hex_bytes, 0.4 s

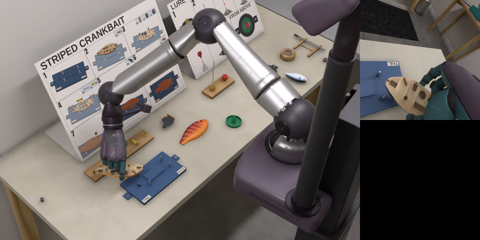R -170 1335 1097, -1 100 0, 9 0 -100, 34, tips 15 14 124, 15 81 125, 6 45 63, -10 43 56, -22 42 51. Base. Camera 1408, 0 71 70, 100 -1 0

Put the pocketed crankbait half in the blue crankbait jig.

AAA7D081E8027FE32ACDE800800800800800800800800800800800800800800800800800800
